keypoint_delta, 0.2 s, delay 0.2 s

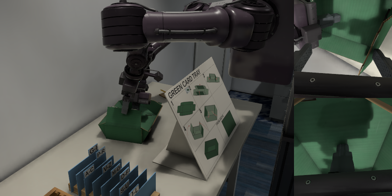R -58 596 1059, -12 90 -41, 96 0 -27, 0. L -73 467 989, -18 91 36, -21 32 -92, 110. Base. Camera 614, 0 42 91, 100 1 0

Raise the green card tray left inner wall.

R501509499501500500501499500 L487482488515503498516503498 B500500500
